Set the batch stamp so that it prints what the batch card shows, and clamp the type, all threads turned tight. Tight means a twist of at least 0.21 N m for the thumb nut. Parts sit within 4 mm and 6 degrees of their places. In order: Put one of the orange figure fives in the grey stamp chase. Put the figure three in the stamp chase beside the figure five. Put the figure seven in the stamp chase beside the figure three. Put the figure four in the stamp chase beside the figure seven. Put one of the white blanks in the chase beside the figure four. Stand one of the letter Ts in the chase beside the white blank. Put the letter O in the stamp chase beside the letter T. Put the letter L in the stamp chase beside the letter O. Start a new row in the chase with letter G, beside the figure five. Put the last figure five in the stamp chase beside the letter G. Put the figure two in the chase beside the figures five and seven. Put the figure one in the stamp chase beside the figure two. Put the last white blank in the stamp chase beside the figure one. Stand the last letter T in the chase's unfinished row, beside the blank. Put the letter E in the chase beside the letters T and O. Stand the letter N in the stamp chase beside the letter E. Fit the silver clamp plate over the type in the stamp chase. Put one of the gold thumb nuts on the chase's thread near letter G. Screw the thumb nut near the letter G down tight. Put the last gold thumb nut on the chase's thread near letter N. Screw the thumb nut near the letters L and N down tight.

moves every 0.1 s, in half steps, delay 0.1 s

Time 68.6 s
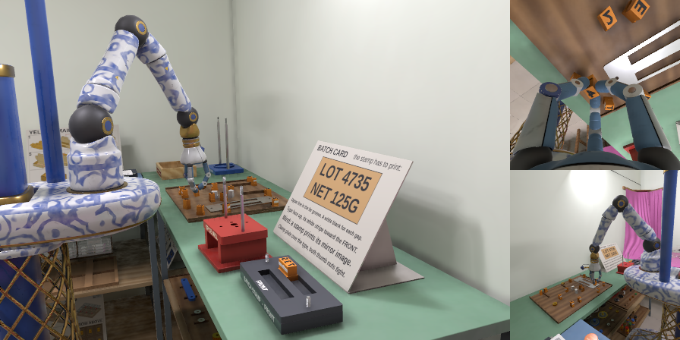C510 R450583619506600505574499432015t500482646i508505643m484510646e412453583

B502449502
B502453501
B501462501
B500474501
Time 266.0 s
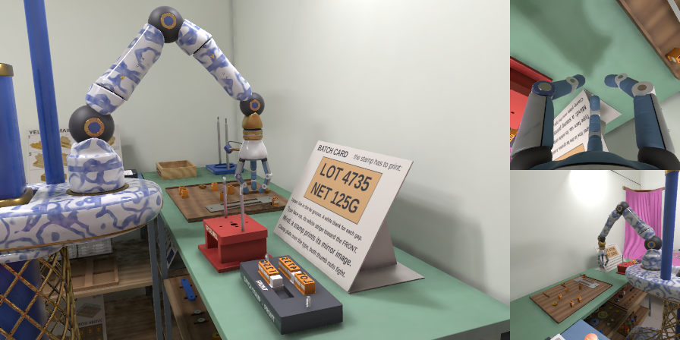C510 R498574578499600501581500559035t500474646i522513647m478513647e443455557

R475510591503440499500
R475510591501440498500
R475510591501440498500
R475510591500440500500
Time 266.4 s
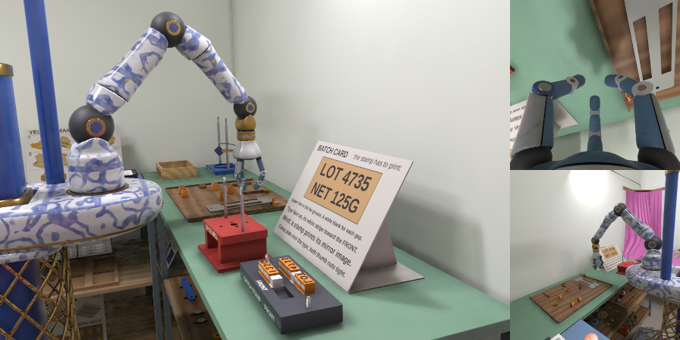C510 R492576598499600501546499589035t500474646i522513647m478513647e443458564

R475510589500442500500
R475510589501442498500
R475512589503440499500
R475512589503440499500
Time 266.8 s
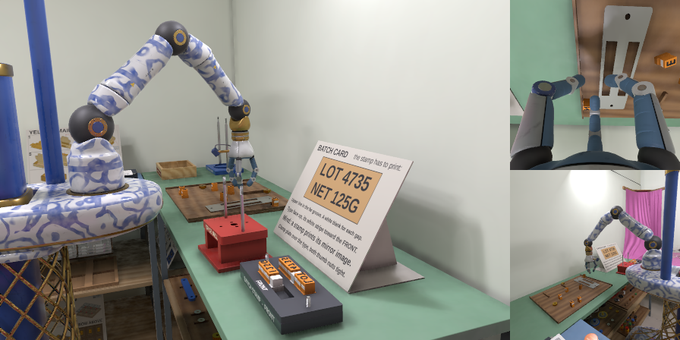C510 R487578617499600501503499600035t500474646i522513647m478513647e445463571

R475512591501440498500
R473510590501440498500
R473510590500442500500
R475510591500442500500
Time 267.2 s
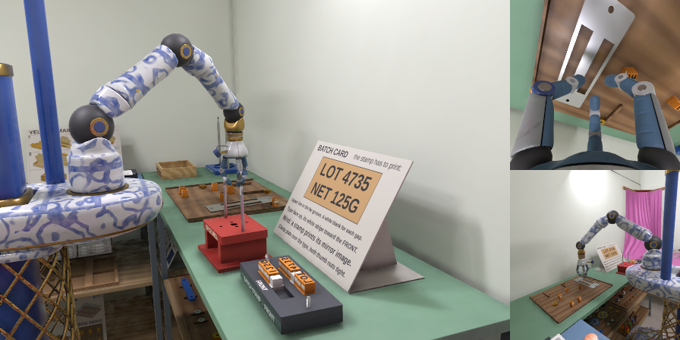C510 R481581637499600500459500591035t500474646i522513647m478513647e446472580

R475512591501440498500
R473512590503440499500
R473510588503442499500
R477510583501446498500
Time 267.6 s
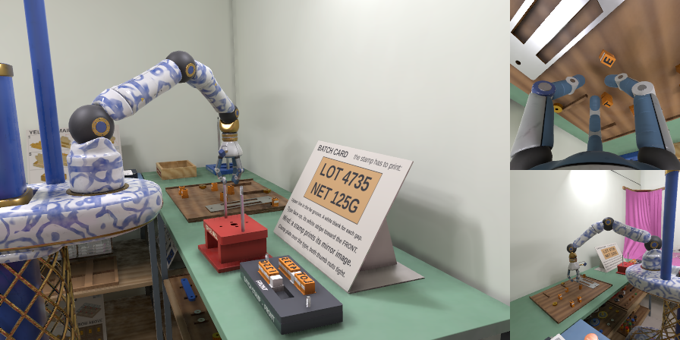C510 R476583654499600500427500568035t500474646i522513647m478513647e446481588

R479510573501452498500
R485508556503462499500
R489504538502474501500
R495502521500486500500
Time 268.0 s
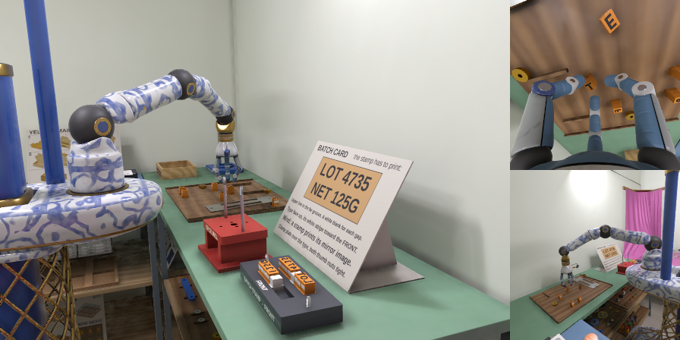C510 R472585669499600499408500539035t500474646i522513647m478513647e443496598

R497502509
hold
hold
hold
hold
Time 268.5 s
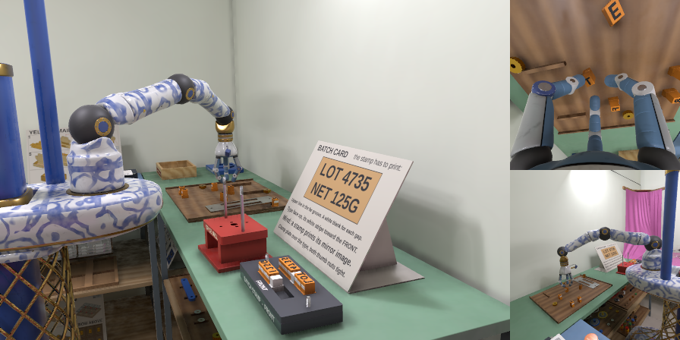C510 R472585670500600499407500537035t500474646i522513647m478513647e442497599

R504510501503502499500
R506522502
R506530502500502500500
R502532501500502500500
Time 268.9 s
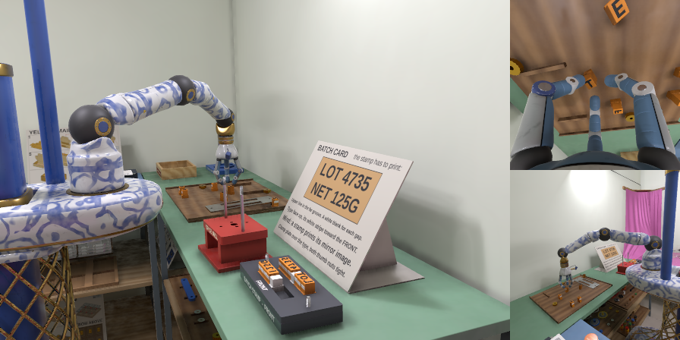C510 R472588670500600500407500538035t500474646i522513647m478513647e443498599

R500528500
R500522500
hold
R500504500
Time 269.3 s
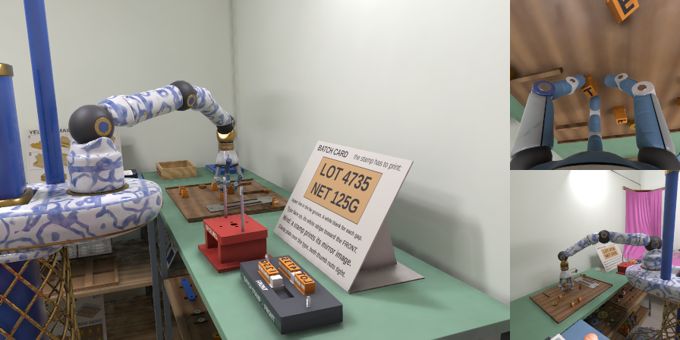C510 R473594671500600500408500539035t500474646i522513647m478513647e443502600

Rt500502500i498498500m503499500
Rt500508500i493496500m508496500
Rt500511500i490494500m511494500
Rt500511500i489494500m511494500
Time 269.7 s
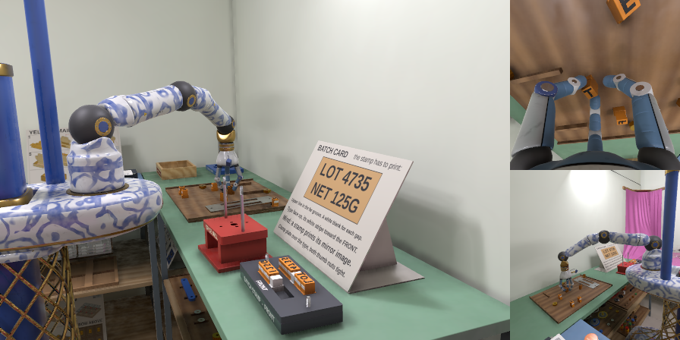C510 R473594671500600500408500539026t500479646i518511647m482511647e443503600

Rt500500499i499499499m502498498
Rt500502497i498499497m505494495
Rt500506495i495497495m509491492
Rt500508496m508492494
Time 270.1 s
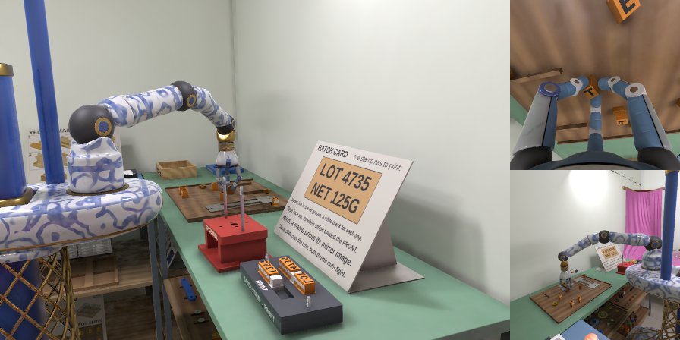C510 R473594671500600500408500539018t500480646i512507645m486510646e443503600

Rt500509497i494497497
Rt500509497i497498499m506491497
Ri498499499
Rm506490496
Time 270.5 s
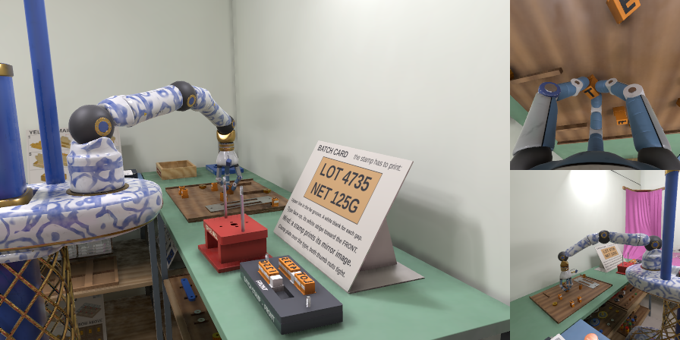C510 R473594671500600500408500539014t500481646i508505643m487511646e443503600

hold
R500496500
R500480500
R500462500i499498499m506489495
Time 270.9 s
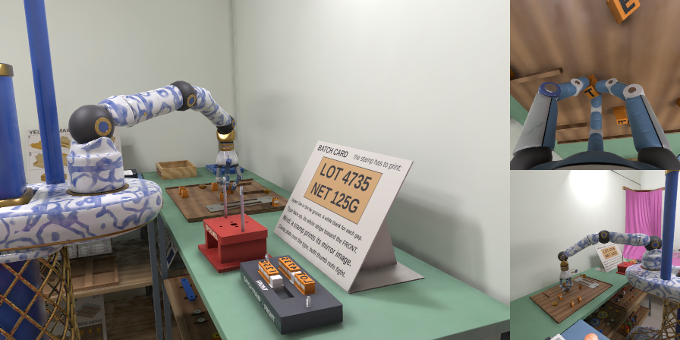C510 R473593671500600500408500539014t500481646i508505643m487510646e443503600

R501450498
R501448492500504500500
R505462472500518500500
R509478450500532500500m505488495
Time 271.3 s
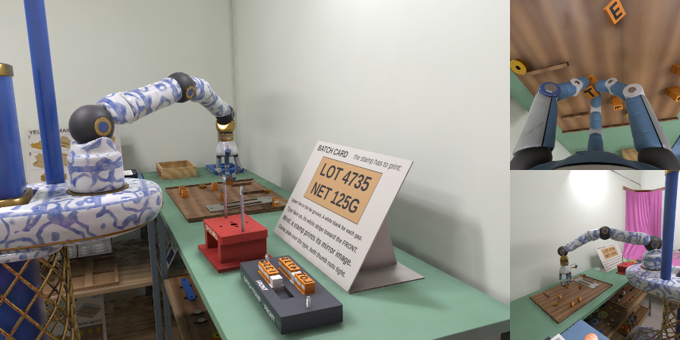C510 R473583669501600501409500541014t500481646i508504643m486510646e443496598

R514484431502546501500
R517486415502556501500
R518486407500560500500e495426454
R518488407500560500500
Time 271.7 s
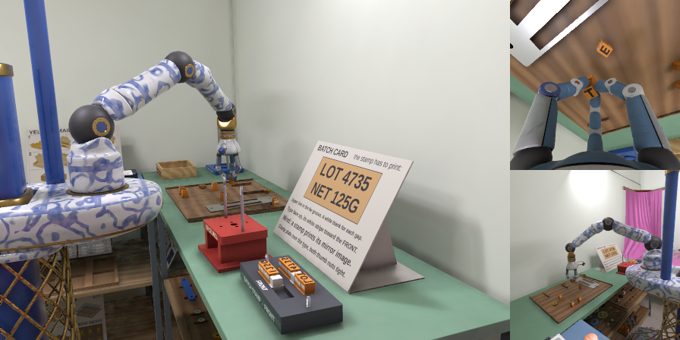C510 R476580653501600502430500571014t500481646i508504642m485509646e445481589

R520488407502560501500
R520486407502560501500
R522486408502560501500
R522488408502560501500
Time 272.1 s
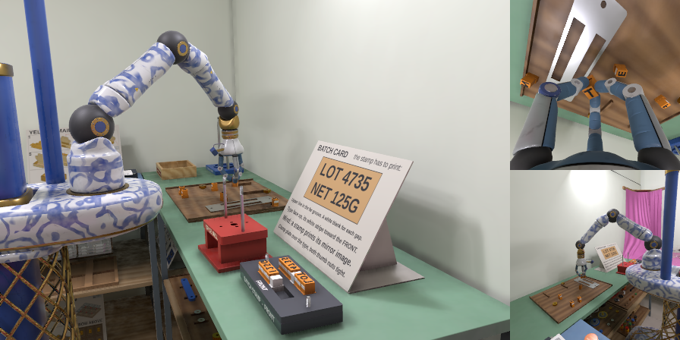C510 R480578633503600503468498595014t500481646i508504642m485509646e443467579

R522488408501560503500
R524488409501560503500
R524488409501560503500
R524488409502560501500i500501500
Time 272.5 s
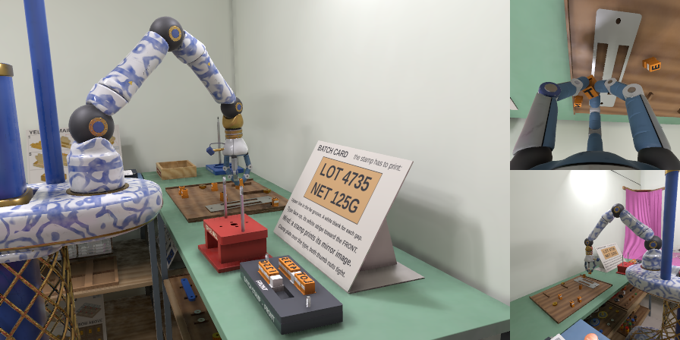C510 R485575613504600504514495599014t500481646i508504642m484509646e441459570

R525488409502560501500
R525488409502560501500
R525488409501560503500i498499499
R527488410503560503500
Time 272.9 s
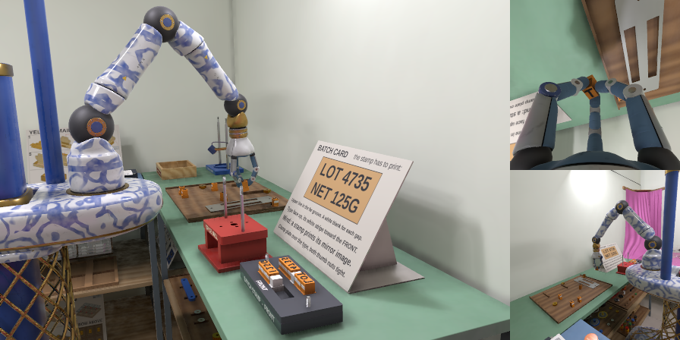C510 R492572591505600505561493579011t500484645i507504642m486506645e439452559

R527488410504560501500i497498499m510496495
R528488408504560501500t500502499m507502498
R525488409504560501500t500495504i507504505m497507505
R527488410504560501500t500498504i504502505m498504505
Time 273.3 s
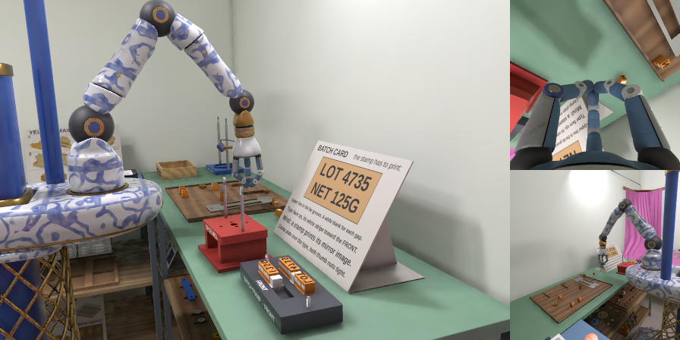C510 R497570574506600506587492549001t500489643i506503642m492502642e439450554

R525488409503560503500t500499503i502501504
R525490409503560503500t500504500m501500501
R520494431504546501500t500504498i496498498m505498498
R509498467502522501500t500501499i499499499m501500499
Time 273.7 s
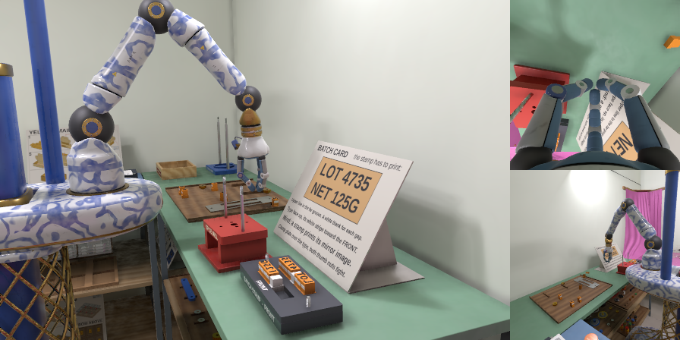C510 R503568553507600507600493503005t500489646i509505647m491505646e440449546

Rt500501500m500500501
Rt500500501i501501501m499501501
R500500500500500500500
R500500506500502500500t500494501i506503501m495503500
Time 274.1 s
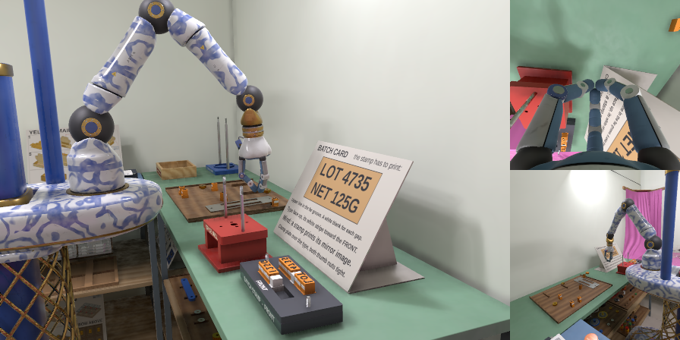C510 R503568553507600507600493501005t500490646i509505646m491505647e440449546

R504504525500504500500t500489500i510506500m490506500
R510510550500508500500t500484500i514508500m486508500
R517518580499514502500t500486500i513508500m487507500
R526522602499518502500
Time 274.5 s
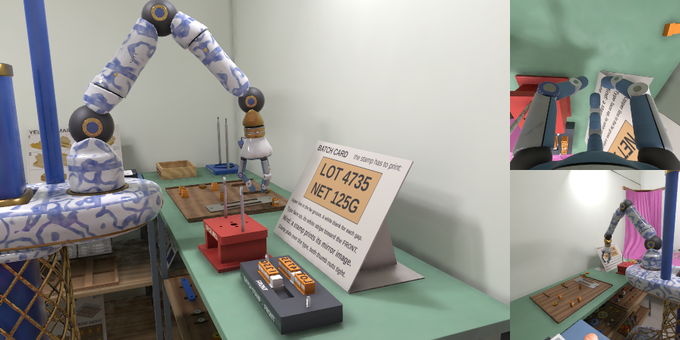C510 R505570563506600506600494494034t500474647i521512646m479512646e442452552

R539524613499520502500
R551526609499522502500
R569528600500524500500
R584528587502522501500
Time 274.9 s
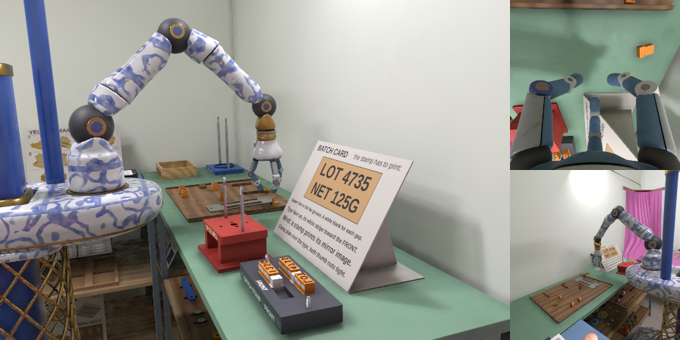C510 R516576586505600504597496478043t500471647i526515647m475514647e450465567

R592528570502520501500
R590528553501518498500
R574524537501516498500
R558520522503512499500
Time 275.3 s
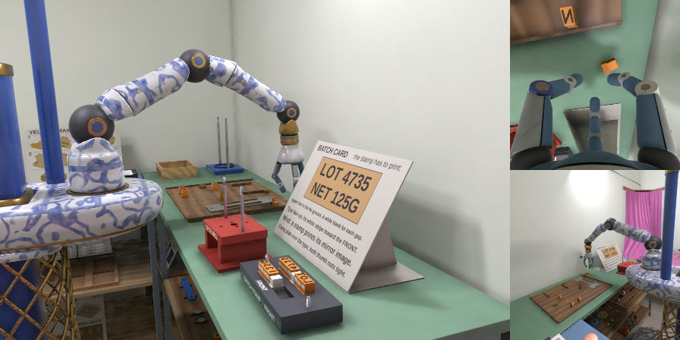C510 R532581598504600502594497466043t500471647i526515647m475514647e459481573

R546524514503508499500
R537528511501506498500
R529530508501504498500
R521524505
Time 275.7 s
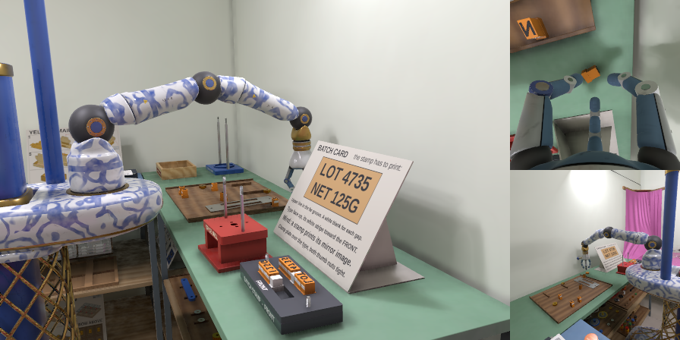C510 R541586602504600502592498461043t500471647i526515647m475514647e466497573

R512512502501502498500
hold
hold
R495514502500498500500
